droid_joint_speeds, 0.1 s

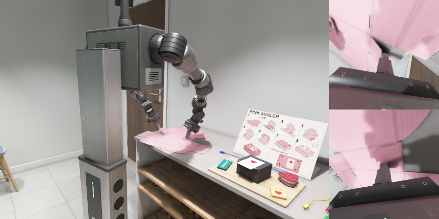R joints 64 4 -119 39 -35 21 -42, 585 -70 23, -1 39 -92, 0 -92 -39, 0. L joints 61 30 -106 73 -24 -11 129, 582 184 42, 33 -36 -88, -1 93 -38, 0. Torso joints 922. Base. Camera -690 -746 542, 80 55 -22, 57 -82 2

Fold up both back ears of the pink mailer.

[0.00, -0.02, -0.01, -0.03, 0.00, 0.02, 0.00, 1.00, 0.14, -0.18, 0.07, -0.10, -0.39, 0.20, 0.16, 1.00, -0.001, 0.000, 0.000, 0.00]
